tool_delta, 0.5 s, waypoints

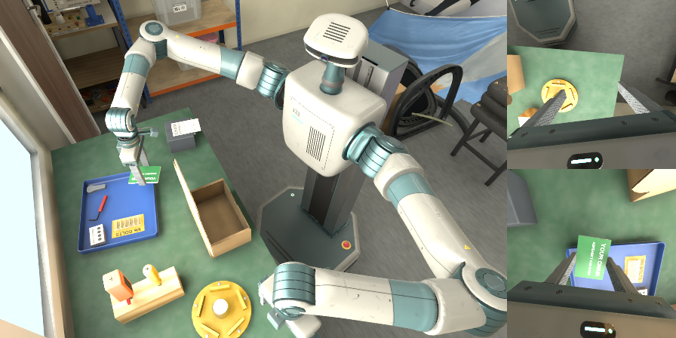R -409 921 712, -1 100 -1, 4 0 -100, 73. L 62 814 182, 0 100 0, 63 0 -78, 128. Base. Camera 1815, -1 78 62, 100 1 0

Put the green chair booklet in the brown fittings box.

R648457464500501480497 L500500500500500500500 B500500500
